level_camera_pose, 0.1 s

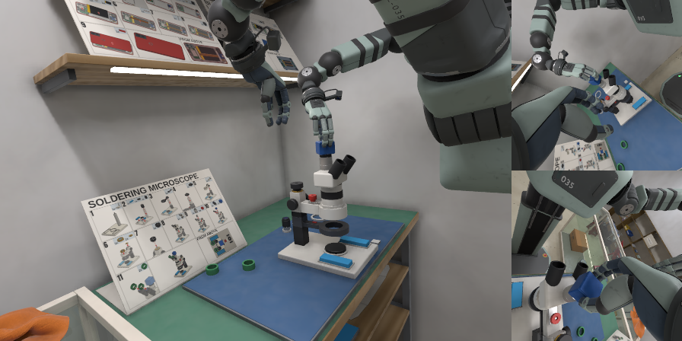R 177 80 770, -1 100 0, 0 0 -100, 37, tips 12 14 104, 20 64 105, 5 65 105, -8 33 53. L 41 6 593, 1 100 0, -59 1 -81, 30, tips 12 -18 105, 20 -60 105, 5 -61 105, -9 -34 55. Base. Camera 420, -2 18 98, 99 11 0
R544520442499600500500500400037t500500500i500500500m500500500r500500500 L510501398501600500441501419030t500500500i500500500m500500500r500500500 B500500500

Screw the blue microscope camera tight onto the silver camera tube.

R544520443499600500485500401022t501517496i499490498m500491498r500500498
